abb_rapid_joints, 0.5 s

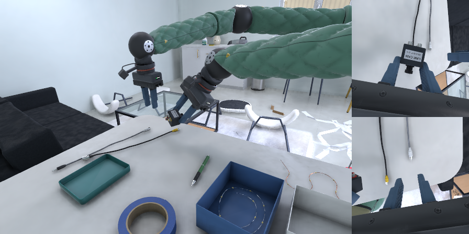R joints 99 34 -109 63 -77 84 -8, 996 -333 106, -5 -2 -100, 57 -82 -1, 30. L joints 94 10 -102 84 63 -55 -74, 916 -215 98, 54 -28 -79, 21 -87 45, 39. Torso joints 578. Camera 1060 380 364, -20 -89 -41, -97 24 -5
T_ROB_R: MoveAbsJ [99.3,34.0,-108.8,62.9,-77.3,84.2,-8.3], vmax, fine, tool0;
T_ROB_R: g_MoveTo 29.8;
T_ROB_L: MoveAbsJ [94.2,10.3,-101.6,83.7,63.2,-55.3,-74.4], vmax, fine, tool0;
T_ROB_L: g_MoveTo 39.0;
Set_torso [577.9];

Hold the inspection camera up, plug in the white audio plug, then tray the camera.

T_ROB_R: MoveAbsJ [95.4,29.5,-108.6,55.2,-77.6,81.7,-6.2], vmax, fine, tool0;
T_ROB_L: MoveAbsJ [94.2,10.3,-101.6,83.8,63.1,-55.5,-74.2], vmax, fine, tool0;
T_ROB_L: g_MoveTo 29.3;
